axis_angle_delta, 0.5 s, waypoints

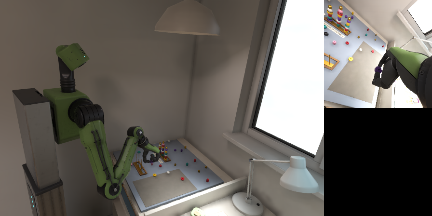R 373 -266 951, -9 -11 -99, 92 -38 -4, 8, tips 18 30 107, 18 62 109, 6 44 67, -10 41 59. Base. Camera -273 -957 1624, 67 66 -33, 72 -69 7

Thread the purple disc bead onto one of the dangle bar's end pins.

position: 0.0 0.0 0.0; rotation: -0.81 0.14 -0.57 0.1; gripper: 0.5; thumb: 0.0 0.1 -0.1; index: 0.1 -0.5 -0.2; middle: 0.0 0.0 0.1; ring: 0.0 0.0 0.1
base: 0.0 0.0 4.0
